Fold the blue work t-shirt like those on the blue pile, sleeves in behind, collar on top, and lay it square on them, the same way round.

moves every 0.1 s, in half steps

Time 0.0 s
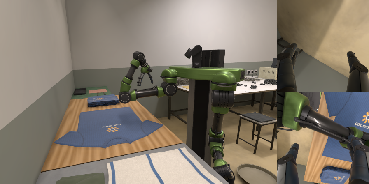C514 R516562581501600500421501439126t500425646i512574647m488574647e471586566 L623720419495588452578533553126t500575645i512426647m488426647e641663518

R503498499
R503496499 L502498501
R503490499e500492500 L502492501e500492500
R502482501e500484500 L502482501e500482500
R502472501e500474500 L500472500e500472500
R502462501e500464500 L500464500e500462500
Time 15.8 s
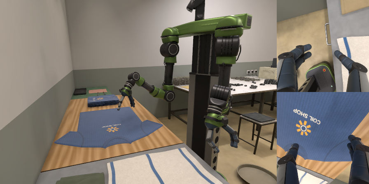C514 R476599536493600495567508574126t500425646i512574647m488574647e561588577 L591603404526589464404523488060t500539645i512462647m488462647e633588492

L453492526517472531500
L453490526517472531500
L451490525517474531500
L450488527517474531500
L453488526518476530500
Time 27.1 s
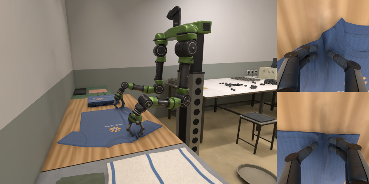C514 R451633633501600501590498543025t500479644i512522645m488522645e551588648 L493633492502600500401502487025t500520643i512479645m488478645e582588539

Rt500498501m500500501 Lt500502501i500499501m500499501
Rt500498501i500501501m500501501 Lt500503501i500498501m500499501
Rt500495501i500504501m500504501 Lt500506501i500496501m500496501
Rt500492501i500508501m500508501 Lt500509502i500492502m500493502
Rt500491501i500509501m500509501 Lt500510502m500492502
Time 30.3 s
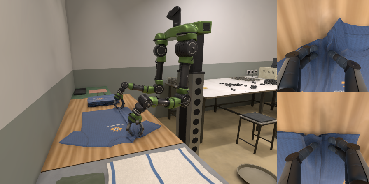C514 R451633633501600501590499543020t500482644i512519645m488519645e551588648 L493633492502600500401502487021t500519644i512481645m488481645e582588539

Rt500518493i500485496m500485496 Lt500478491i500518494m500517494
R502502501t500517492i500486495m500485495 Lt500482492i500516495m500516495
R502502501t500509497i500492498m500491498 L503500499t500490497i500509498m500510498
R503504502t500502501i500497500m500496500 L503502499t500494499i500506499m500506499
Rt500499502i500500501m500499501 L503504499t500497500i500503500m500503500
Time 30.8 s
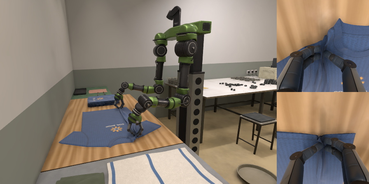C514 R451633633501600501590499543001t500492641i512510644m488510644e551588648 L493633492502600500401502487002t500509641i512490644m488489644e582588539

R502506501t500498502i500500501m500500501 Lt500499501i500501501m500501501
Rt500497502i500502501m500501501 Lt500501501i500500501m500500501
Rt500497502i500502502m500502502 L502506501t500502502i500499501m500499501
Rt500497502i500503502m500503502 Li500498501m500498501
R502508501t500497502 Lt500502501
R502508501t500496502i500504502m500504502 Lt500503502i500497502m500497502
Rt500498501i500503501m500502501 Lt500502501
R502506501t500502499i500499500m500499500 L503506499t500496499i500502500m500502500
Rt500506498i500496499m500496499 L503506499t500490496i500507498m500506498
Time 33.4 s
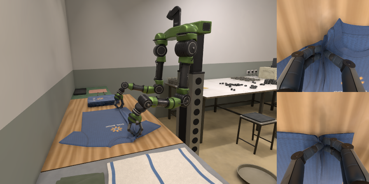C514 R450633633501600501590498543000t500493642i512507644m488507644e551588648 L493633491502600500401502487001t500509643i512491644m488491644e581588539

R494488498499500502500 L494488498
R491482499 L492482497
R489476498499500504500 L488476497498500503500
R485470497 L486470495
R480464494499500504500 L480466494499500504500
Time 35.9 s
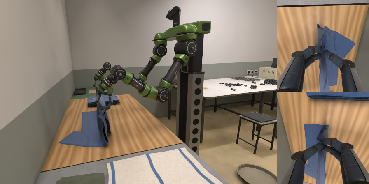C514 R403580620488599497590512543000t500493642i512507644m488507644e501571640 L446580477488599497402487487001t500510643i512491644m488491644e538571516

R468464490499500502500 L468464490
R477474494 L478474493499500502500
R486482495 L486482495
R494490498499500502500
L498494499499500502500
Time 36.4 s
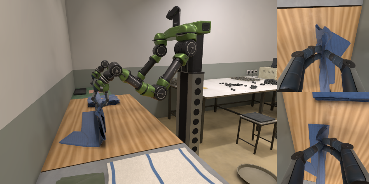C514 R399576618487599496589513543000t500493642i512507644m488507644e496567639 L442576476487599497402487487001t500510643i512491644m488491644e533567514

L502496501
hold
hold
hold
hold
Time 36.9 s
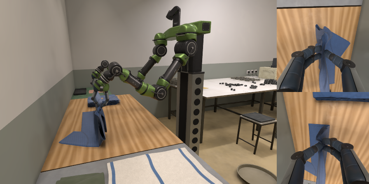C514 R399576618487599496589513543000t500493642i512507644m488507644e496567639 L442576476487599496402486487001t500510643i512491644m488491644e533567514

hold
R503498502
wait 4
Ri500483492
R502496501
hold
hold
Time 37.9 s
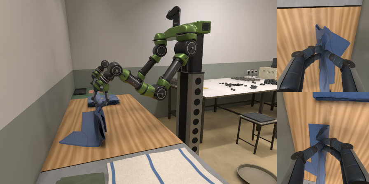C514 R399576618487599496589513543000t500493642i512506644m488507644e496567639 L442576476487599496402486487001t500510643i512491644m488491644e533567514

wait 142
R505498503 L503500502
R508498506501500503500 L506500502
R513500506 L511502505499500502500
R517502507 L515504506
R523506506499500504500 L523506509498500503500
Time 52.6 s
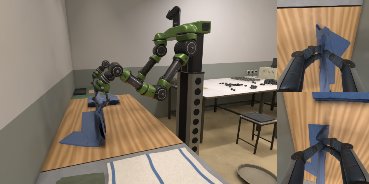C514 R400576619486599496589514543000t500493642i512506644m488507644e497568640 L443576476486599496402486487001t500509643i512491645m488491644e534568515

R529508508 L529508508499500504500
R535512509499500504500 L535512509499500504500
R540514513498500506500 L539514510498500506500
R546520514498500506500 L544520513498500506500
R548522516498500506500 L549522514498500506500
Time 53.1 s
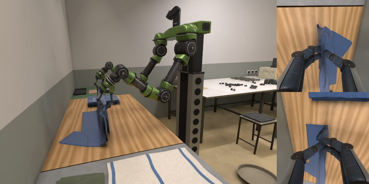C514 R407579621482598495589518543000t500493642i512506644m488507644e505574641 L449579478483598495402482487001t500509643i512491645m488491644e541573518

R549524517498500506500 L550524515498500506500
R550526515497500508500 L550526515497500508500m500518492
R549528514497500508500 L550528515497500508500
R549530514498500506500 L549530514497500508500
R548532516498500506500 L548532516498500506500
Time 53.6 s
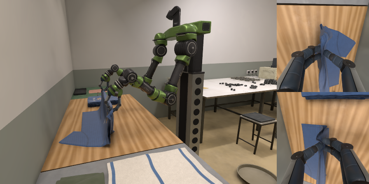C514 R416584624478597494588523542000t500493642i512506644m488507644e517580644 L458584481478597493403477488001t500509643i512491645m488491644e553580523

R548534516498500506500 L546534514498500506500
R546534514498500506500 L546534514498500506500t500476485
R544536513498500506500 L547534513498500506500
R544536513497500508500 L546536514498500506500
R544536513497500508500 L544536513498500506500
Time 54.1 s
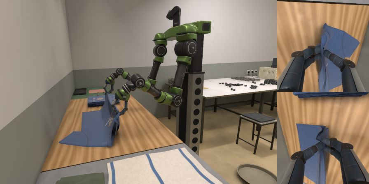C514 R425591626474596493587527542000t500493642i512506644m488507644e531585646 L467591483474596492405473488001t500509643i512491645m488491644e565585529

R543538515497500508500 L543538512497500508500
R541538514497500508500 L543538512497500508500
R541540514497500508500 L543540512497500508500
R541540514497500508500 L541540514497500508500
R540540513497500508500 L540540513497500508500
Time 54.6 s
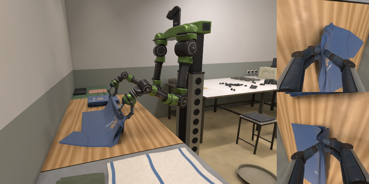C514 R434600629468594490585533542000t500493642i512506644m488507644e546588648 L476600486469594490406468488001t500510643i512491645m488491644e577588536

R538538512498500506500 L538538512499500509500
R529528508498500506500 L529528508
hold
hold
hold
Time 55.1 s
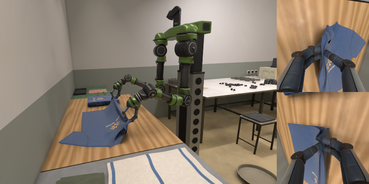C514 R439605631465593489583537541000t500493642i512506644m488507644e555588648 L481606488465593490407464489001t500510643i512491645m488491644e585588541

hold
R502498501
hold
L502498501
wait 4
R506502502 L506500502499500502500
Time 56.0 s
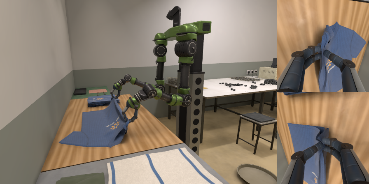C514 R439605631465593489584536541000t500493642i512506644m488507644e554588648 L481606488465593490407464489001t500510643i512491645m488491644e585588541

R511506502 L511504502
R518512505 L518510505498500503500
R524518507501500503500 L526516508
R532524510 L534524511498500503500
R538528512499500504500 L536528510499500504500
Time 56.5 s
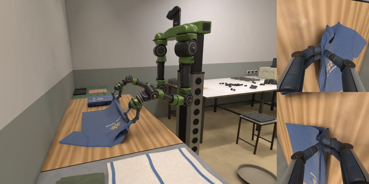C514 R441608631464593490583537541000t500493642i512506644m488507644e559588648 L484608489464593489408463489001t500510643i512491645m488491644e589588544

R540532513 L538532512499500504500
R538534512499500504500 L538534512
R536536510 L538536512498500503500
R536538510 L536538510
R535538512499500502500 L536540510
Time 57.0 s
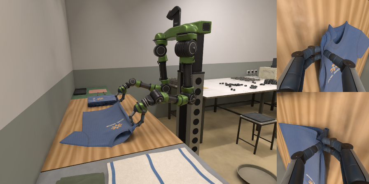C514 R450615634462592489582539541000t500493642i512506644m488507644e570587648 L492615491461592488409460489001t500510643i512491645m488491644e597587551

R535540512 L535540509
R534540511 L534540511
R532540510 L532540510
R534540511501500498500 L532538510501500498500
R532538510 L532538510
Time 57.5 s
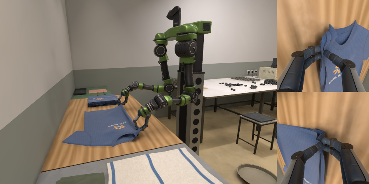C514 R456624636462592489582539541000t500493642i512506644m488507644e578586648 L499624493462592488409460489001t500510643i512491645m488491644e603586556

R532534510502500494500 L530534509501500496500
R529528508502500494500 L530530509502500494500
R524520507502500494500 L524522507502500494500
R518514505 L517514504
R509508504 L511508502
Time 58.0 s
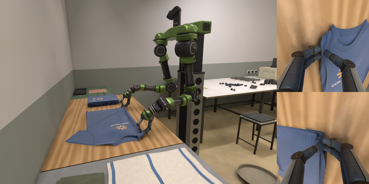C514 R461629637465593490583536542000t500493642i512506644m488507644e582585647 L504630494464593489408463489001t500510643i512491645m488491644e605585559

R503502502501500498500 L506502502501500498500
R502500501
hold
hold
Ri500484492m500483492 L500500500t500476486
R501500498497502501500t500514492i500490495m500489495 Lt500483491i500513494m500512495
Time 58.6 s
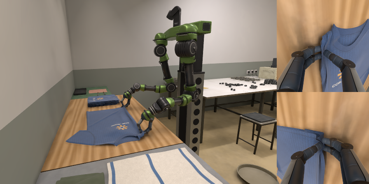C514 R462630637466593490584535542000t500493642i512506644m488506644e582584647 L504630495465593490407464489001t500510643i512491645m488491644e605585559

R501498498t500495501i500507501m500507501 L503500499t500503499i500495500m500494500
R503498499t500490503i500510502m500509502 L504498501t500508502i500492502m500492502
R504496501500500500500t500480504i500519503m500519503 L504496501t500518502i500482502m500482502
R506496502t500489503i500509502m500510502 L504496501t500513503i500490502m500490502
R508494503501500498500t500488501i500511501m500512501 L506494502499500497500t500513501i500488501m500488501
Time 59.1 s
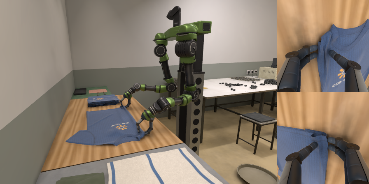C514 R463630637466593490584535541027t500477646i512521647m488522647e583584647 L505630495465593490407464489031t500525646i512477647m488477646e605585559

R509492504501500496500t500496500i500504500m500504500 L511492502501500496500t500504500i500496500m500496500
R514486505501500491500t500490500i500511500m500510500 L514486505502500489500t500510500i500489500m500489500
R518482505505500486500t500497500i500504500m500503500 L518480505505500486500t500503500i500496500m500496500
R520474506505500482500t500490500i500510500m500510500 L520472506505500482500t500509500i500490500m500490500
R520468506507500478500t500491500i500509500m500509500 L523468506506498480500
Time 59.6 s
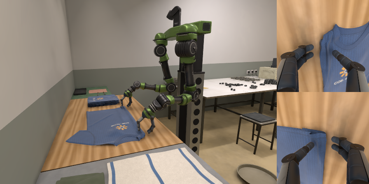C514 R466627638473596492587528542049t500466646i512532647m488532647e582584647 L508627496473596492405472488052t500535646i512466647m488466646e605585559

R518458505506500477500 L518460505506498477500
R514452505507500476500 L514452505507500476500
R504444501506500477500t500499500 L502444501507500478500
R491440496506500480500 L492440497506500480500
R474436492505500482500 L474436492505500482500
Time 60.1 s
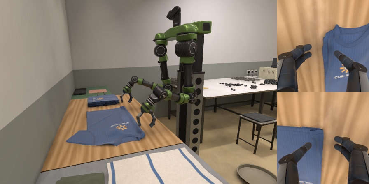C514 R467616639488599496590512542060t500461646i512538647m488538647e574587648 L509616496488599496402488487059t500539645i512462647m488462646e600587553

R457436488505500482500 L457434488505500482500
R442440482504500483500 L441438484506500485500
R430446479505500486500 L430446479505500486500
R419458476502498489500 L419458476505500489500
R415468476503498492500 L416468474503500492500
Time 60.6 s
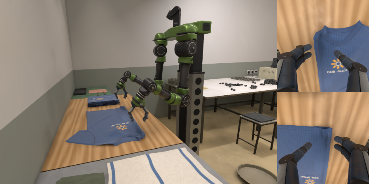C514 R456606635498600499590502543060t500461646i512538647m488538647e550588648 L498606493498600499401498487060t500539645i512462647m488462646e581588539

R416478474 L416480474
R422486476 L421488477
R433494481 L433494481500500500500
R447498485 L447498485
R466500489 L468498490
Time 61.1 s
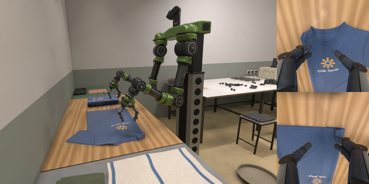C514 R439604631500600500590500543060t500461646i512538647m488538647e533586646 L482604488501600500401501487060t500539645i512462647m488462646e567586530

L485498494
L497498498
R502498501
hold
hold
R496500499t500505500i500495500m500495500 L496500499t500495500i500505500m500505500
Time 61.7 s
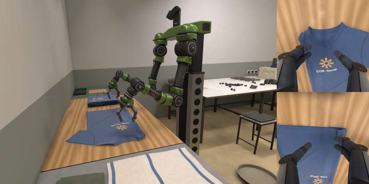C514 R438604630500600500590500543060t500461646i512538647m488538647e531585646 L480604487500600500401500487060t500539645i512462647m488462646e565585530

R491500496 L489500498
R477500491t500505500i500495500m500495500 L476500493t500495500i500505500m500505500
R466500486t500507499i500495499m500495499 L465500488t500497500
R449502482t500501500i500499500m500499500 L450504485t500491498i500507499m500507499
R438506477i500499500 L438508481500502500500t500499500i500501500m500501500
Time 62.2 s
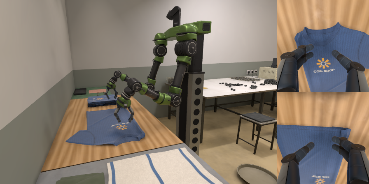C514 R433604628500600500590500543046t500469645i512532646m488532646e526584645 L475604486500600500401500487045t500531645i512469647m488469646e561584527

R429512473500500500500t500498500 L428512477t500502500
R423518471 L424516477500502500500t500504501
R424522472500498500500 L425522478500502500500
R429526473500498500500 L430526479
R438532477500498500500 L436532480
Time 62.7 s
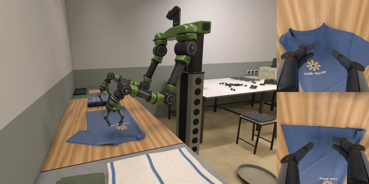C514 R417608623501600500590499544048t500467645i512532647m488532647e514579642 L459608481501600500401501488047t500533646i512468647m488468646e549578522

R444538479 L442536482499502502500
R452544482 L450542485
R455548484499498502500 L457546488500502500500
R463552487500498500500 L465552488
R471556490 L472556491500502500500
